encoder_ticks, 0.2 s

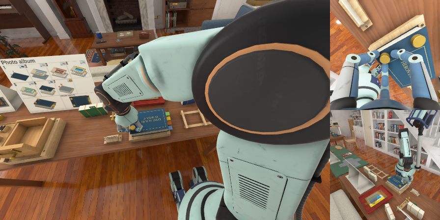R joints -44 15 105 -10 53 111, 320 310 921, 0 -1 -100, 47 -88 1, 31, tips 0 -23 146, 21 12 146, -21 12 147. Torso joints 183. Base. Head -10 55. Camera 49 197 1421, 57 -10 -82, -17 -98 0
1550,2220,3248,1937,2645,3316,31,0,-23,146,21,12,146,-21,12,147,183,0,0,2048,1934,2673

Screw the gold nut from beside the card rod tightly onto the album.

1553,2219,3249,1942,2646,2973,32,0,-23,146,20,12,147,-20,11,147,183,0,0,2048,1935,2673
